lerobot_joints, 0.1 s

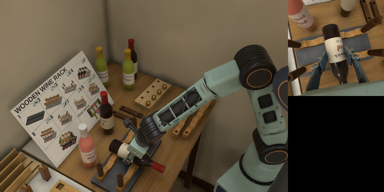R joints -48 18 3 120 -38 32 60, 398 313 77, 40 0 -92, 34 -93 15, 57. Torso joints 307. Base. Camera -144 724 1070, 53 -47 -71, -65 -76 0
{"j1.pos": -48.4, "j2.pos": 18.3, "j3.pos": 2.6, "j4.pos": 120.0, "j5.pos": -37.7, "j6.pos": 31.7, "j7.pos": 59.7, "grip.pos": 41, "t1.pos": 306.8, "forward.pos": 0.0, "left.pos": 0.0, "turn_left.pos": 0.0}

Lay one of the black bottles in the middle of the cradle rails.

{"j1.pos": -48.4, "j2.pos": 18.4, "j3.pos": 2.6, "j4.pos": 120.0, "j5.pos": -37.7, "j6.pos": 31.7, "j7.pos": 59.8, "grip.pos": 49, "t1.pos": 307.0, "forward.pos": 0.0, "left.pos": 0.2, "turn_left.pos": 0.0}
